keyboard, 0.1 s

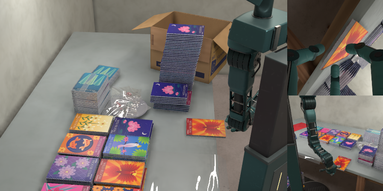R 433 1188 1535, -79 61 7, -61 -80 4, 45, tips 0 -31 153, 27 16 153, -27 15 153. Camera 1215, -1 54 84, 100 1 0

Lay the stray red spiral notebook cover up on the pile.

> f1
